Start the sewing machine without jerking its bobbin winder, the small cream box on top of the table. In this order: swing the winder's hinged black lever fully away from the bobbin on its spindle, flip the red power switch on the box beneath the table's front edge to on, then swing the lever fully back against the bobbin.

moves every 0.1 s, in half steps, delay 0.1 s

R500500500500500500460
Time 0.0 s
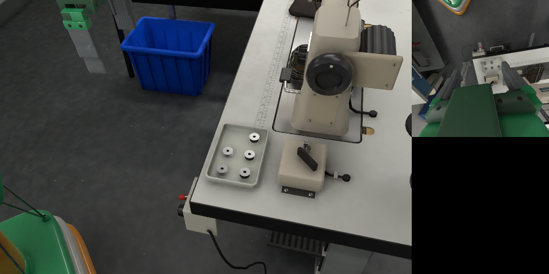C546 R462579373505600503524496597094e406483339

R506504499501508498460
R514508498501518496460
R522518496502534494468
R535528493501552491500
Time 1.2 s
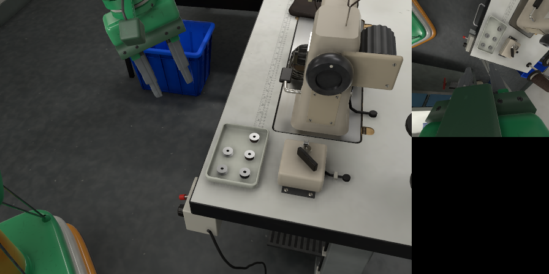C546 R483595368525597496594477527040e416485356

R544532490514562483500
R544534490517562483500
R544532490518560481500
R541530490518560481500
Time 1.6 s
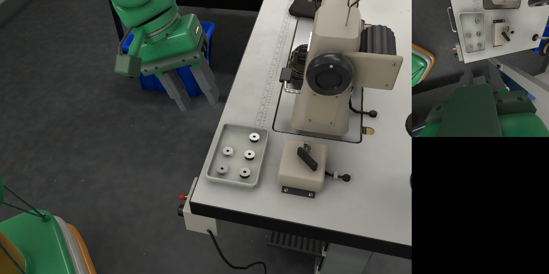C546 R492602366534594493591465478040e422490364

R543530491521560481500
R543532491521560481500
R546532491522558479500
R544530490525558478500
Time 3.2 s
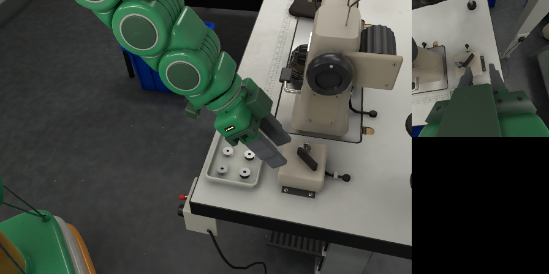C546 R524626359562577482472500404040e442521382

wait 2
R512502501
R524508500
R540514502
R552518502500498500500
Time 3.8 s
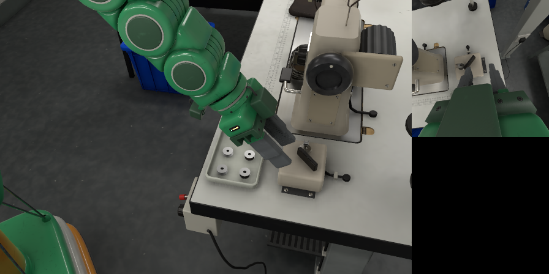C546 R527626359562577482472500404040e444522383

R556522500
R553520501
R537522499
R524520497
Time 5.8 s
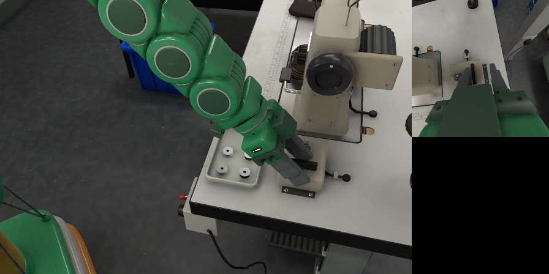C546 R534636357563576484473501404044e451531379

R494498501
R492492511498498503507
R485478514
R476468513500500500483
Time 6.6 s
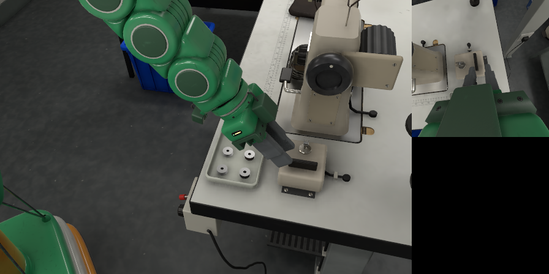C546 R524630361561577484474500403023e444523383

R402522521501500508500
R399520522501500508500
R396522522501502508500
R396524522502502511500
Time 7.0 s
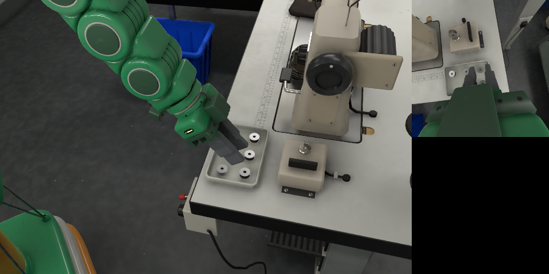C546 R504633366558580485474501403023e436519385

R400524520500500510500
R404526518501500508500
R420540517503500507500
R439556513501500506500
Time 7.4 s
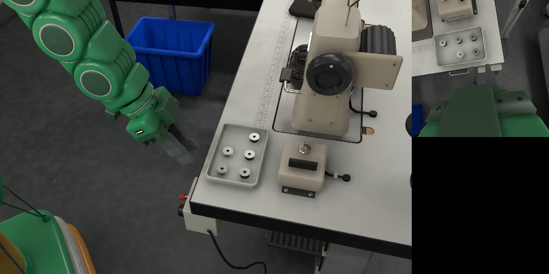C546 R481639371553584486474500403023e428517387

R461570510e524558515
R477576505e534568511
R485560504e529556504
R492538501e518534498
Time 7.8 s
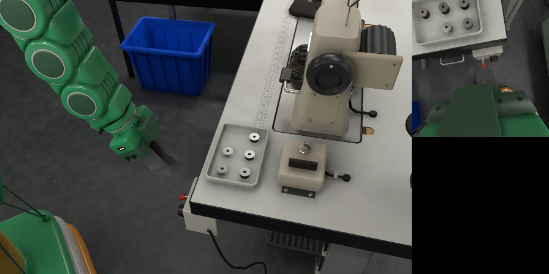C546 R472654374551585487474500403023e432529389

R497516500e510514497
hold
hold
hold
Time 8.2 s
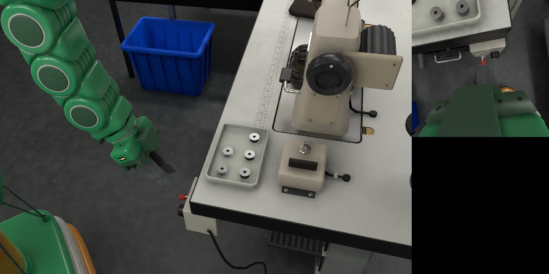C546 R471659374551585487474500403023e434534389

R501512498
R502528497
R503546495
R507556493
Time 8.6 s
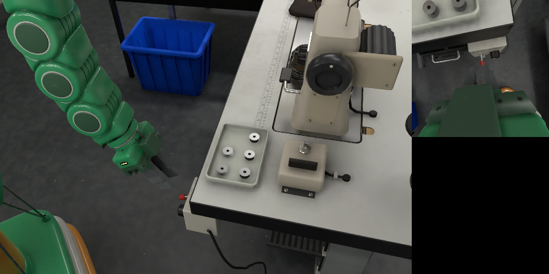C546 R471663373550585486474500403023e436537389

R510552492
R512542494
R513528495
R515514496
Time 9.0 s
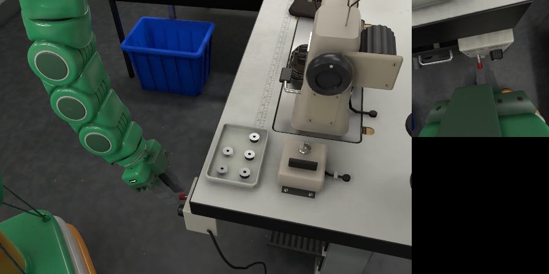C546 R473674372550585486474500403023e443549386

R510506497
R503502500
hold
R500500500500500500484
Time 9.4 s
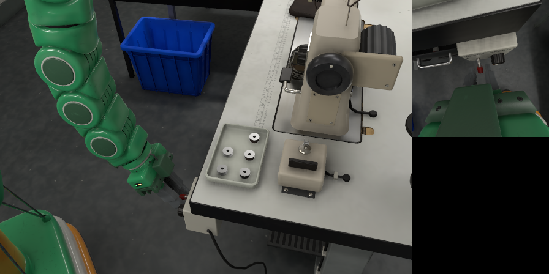C546 R475676371551585487474500403023e445551386

hold
hold
hold
R499498502
R496490502500500500495
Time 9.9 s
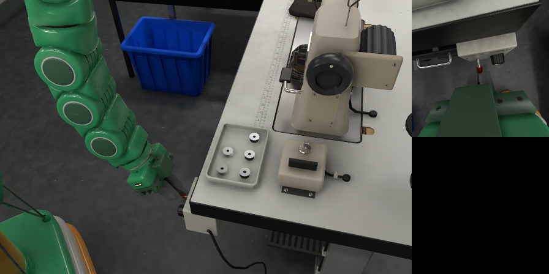C546 R475676371551585486474500403012e445551385

R494482501
R494474501
R497470500
R500472500
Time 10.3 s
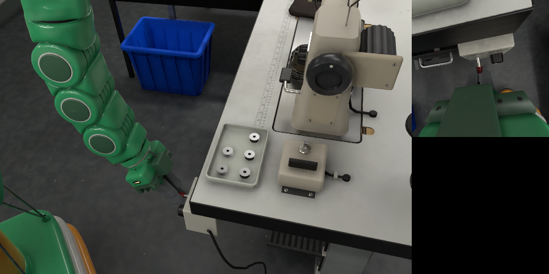C546 R475673371549586487473501404012e444548385

R503472500
R504474498
R504478498
hold
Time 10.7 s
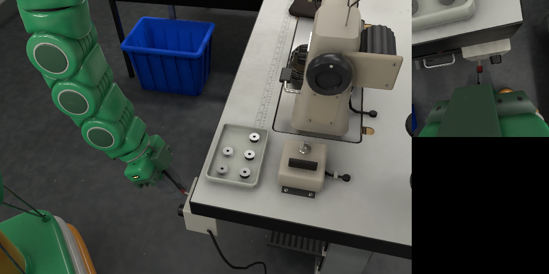C546 R475669371549586487473500404012e442544386

hold
hold
R500496500500500497511
hold
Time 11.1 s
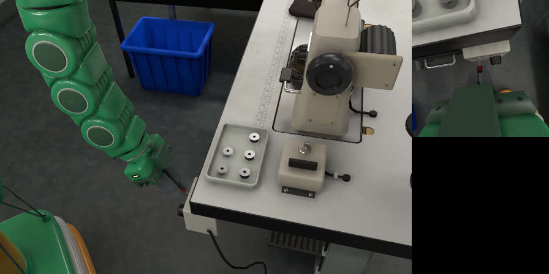C546 R475669371550586487473500404012e442544386

R494488501
R492474501
R490448503
R493426503
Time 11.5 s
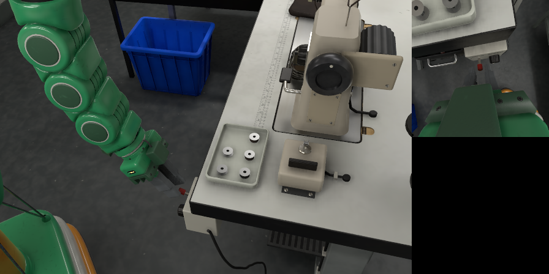C546 R474664371550585486473500404023e440541386

R503410500
R513408495499500502477
R534418490498500499500
R555438485498500496500
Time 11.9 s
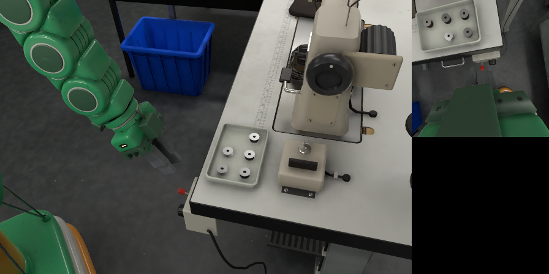C546 R475645371551585486474500404012e430523387

R575454480497500493500
R591468476497500490500
R597476473497500490500
R603476472498500489500
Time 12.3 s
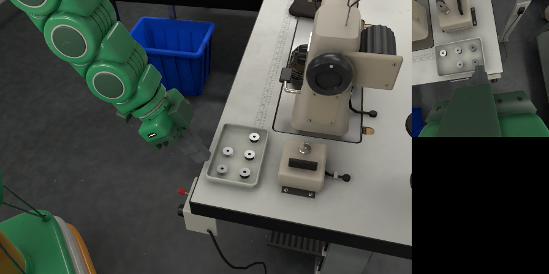C546 R493636367555582485474500403000e431518386

R603476472498500489500
R598480476497500490500
R584494478499500492500
R570506481
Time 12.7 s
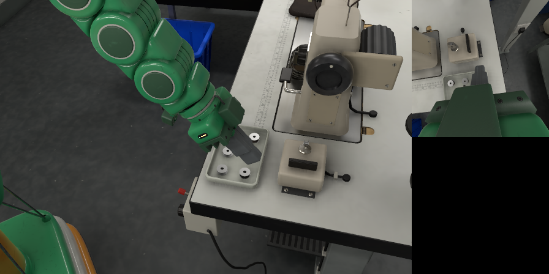C546 R515631361560578483474500404000e440521383

R556516486
R549522490500500497500
R534520497
R523508509
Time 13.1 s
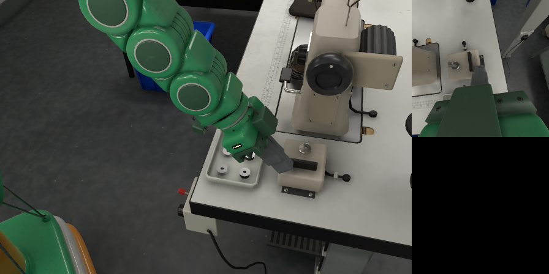C546 R527635358561577483473500404000e447527381

R513502516
R507502517
R507502517
R511502520
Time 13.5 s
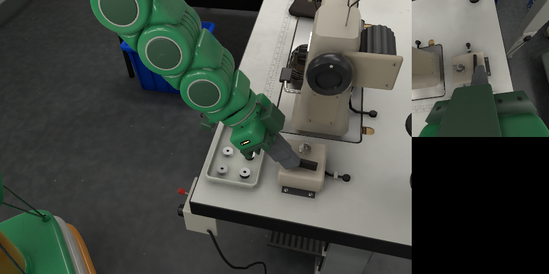C546 R530636361562577483473500404000e448530384

R513500519
R517500517
R515502513
R515502510
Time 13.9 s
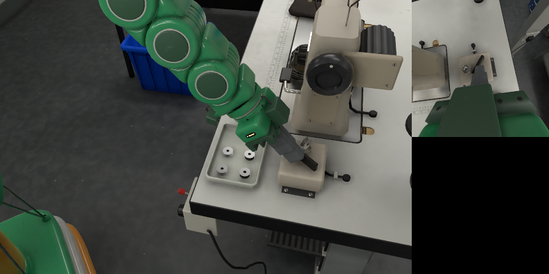C546 R532636365562577483473500404000e448533388

R510502507
R510502507
hold
hold
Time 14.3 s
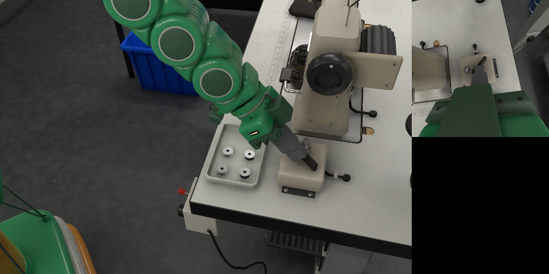C546 R533636366561577483473500404000e447535389

hold
hold
hold
hold
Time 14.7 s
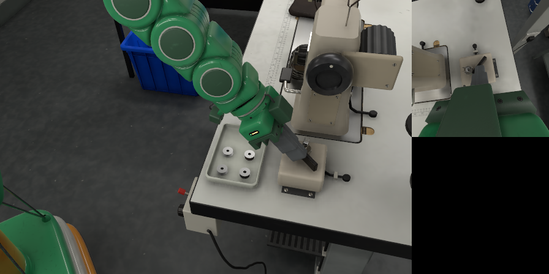C546 R533636366561577483473500404000e447535389

R507500505
R498496499
R487490494501498498520
R471480489
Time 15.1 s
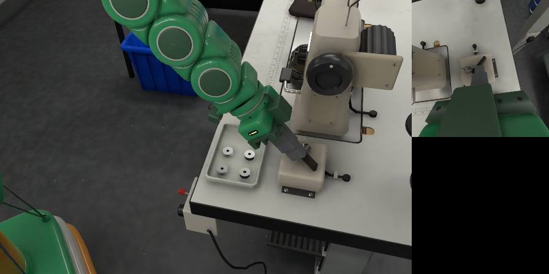C546 R533635365562577483473500404000e447534389

R458466487500500500540
R446444489500500500540
R435432488500500500540
R436432489500500500540
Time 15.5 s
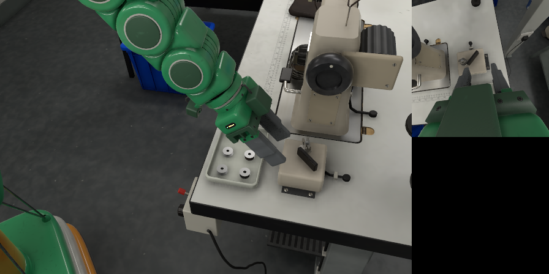C546 R522626363562577484474501403055e443522385

R442438488499500502532
R460454491
R475472494
R486488495
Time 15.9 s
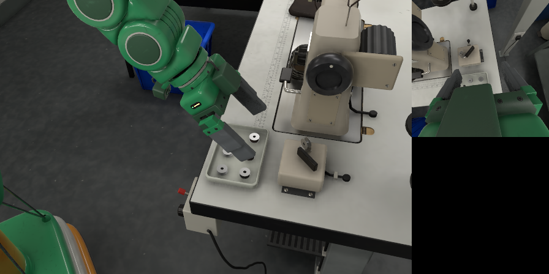C546 R512614361562577484474501403094e431509382

hold
hold
hold
hold
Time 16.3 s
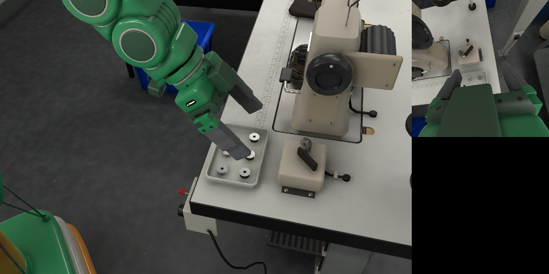C546 R510613360562577484474500403094e430507382

hold
hold
hold
hold
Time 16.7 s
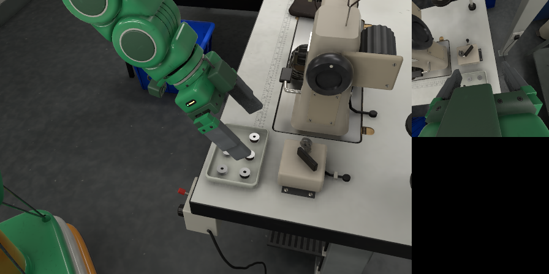C546 R511613360562577484474500403094e430507382

R500500500
hold
hold
hold
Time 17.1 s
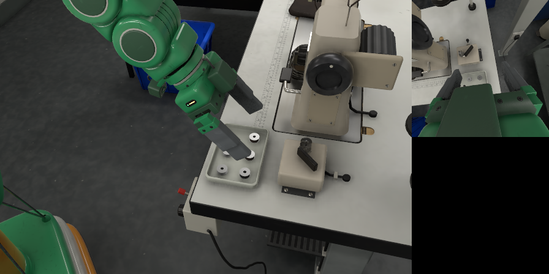C546 R511613360562577484474500403094e430507382

hold
hold
hold
hold
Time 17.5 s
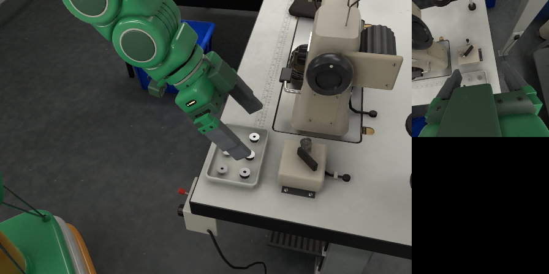C546 R511613360562577484474500403094e430507382

hold
hold
hold
hold
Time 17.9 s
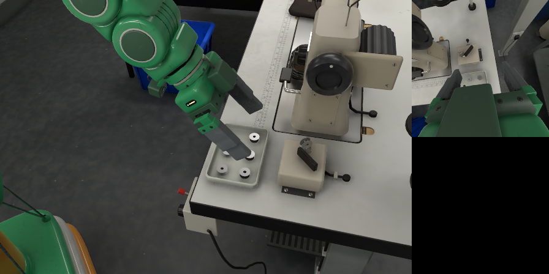C546 R511613360562577484474500403094e430507382

hold
hold
hold
hold
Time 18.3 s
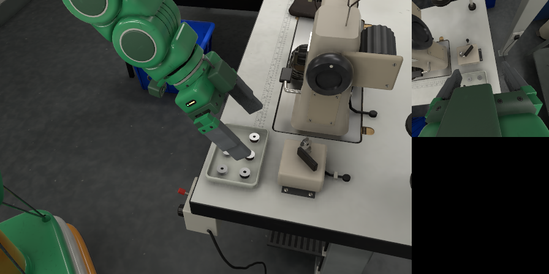C546 R511613360562577484474500403094e430507382

hold
hold
hold
hold
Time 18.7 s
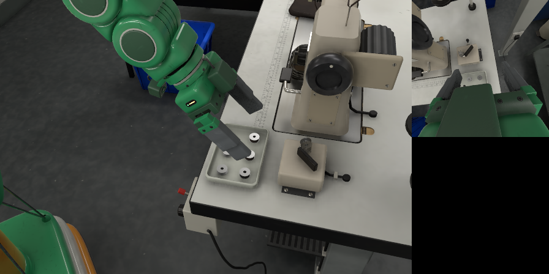C546 R511613360562577484474500403094e430507382

done
